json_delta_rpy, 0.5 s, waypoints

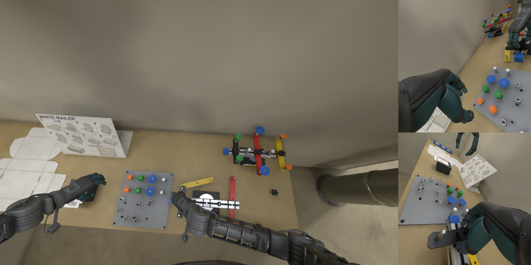R 195 89 984, 0 0 -100, 68 73 0, 39, tips 15 20 124, 24 73 125, 6 74 125, -10 40 66. L 270 451 1098, 0 1 -100, -80 60 0, 45, tips 15 -17 124, 21 -77 126, 4 -77 125, -12 -77 122. Base. Camera 218 -3 1796, 40 -2 -92, -5 -100 0

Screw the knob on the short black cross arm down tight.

{"right": {"position": {"x": 2.9, "y": 2.2, "z": -0.2}, "rotation": {"roll": -0.2, "pitch": -0.1, "yaw": 52.8}, "thumb": {"thumb_x": 0.2, "thumb_y": 0.2, "thumb_z": 0.0}, "index": {"index_x": 0.0, "index_y": -0.3, "index_z": 0.0}, "middle": {"middle_x": -0.2, "middle_y": -0.5, "middle_z": 0.1}, "ring": {"ring_x": 0.0, "ring_y": 0.4, "ring_z": 0.1}}, "left": {"position": {"x": 1.3, "y": -0.5, "z": 0.1}, "rotation": {"roll": 0.0, "pitch": -0.1, "yaw": 0.0}, "thumb": {"thumb_x": 0.0, "thumb_y": 0.1, "thumb_z": 0.0}, "index": {"index_x": 0.0, "index_y": 0.1, "index_z": 0.2}, "middle": {"middle_x": 0.0, "middle_y": -0.2, "middle_z": 0.1}, "ring": {"ring_x": 0.0, "ring_y": 0.2, "ring_z": 0.0}}, "base": {"forward": -0.1, "left": 0.2, "turn_left": 0.0}}
